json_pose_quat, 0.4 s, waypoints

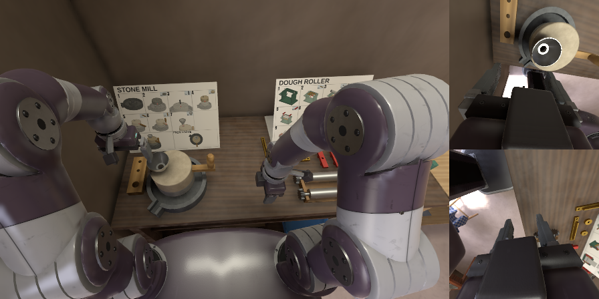R 271 -156 176, 0 0 -100, 100 0 0, 50. L 367 256 270, 1 0 -100, 0 -100 0, 94. Base. Camera 13 -4 799, 57 -4 -82, -6 -100 0
{"right": {"position": [0.271, -0.156, 0.176], "rotation": [0.001, -0.707, -0.708, 0.000], "gripper": 0.050}, "left": {"position": [0.367, 0.256, 0.270], "rotation": [0.001, 1.000, 0.001, 0.004], "gripper": 0.094}, "base": [0.000, 0.000, 0.000]}

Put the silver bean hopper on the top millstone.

{"left": {"position": [0.353, 0.280, 0.284], "rotation": [-0.002, 1.000, 0.001, 0.000]}}
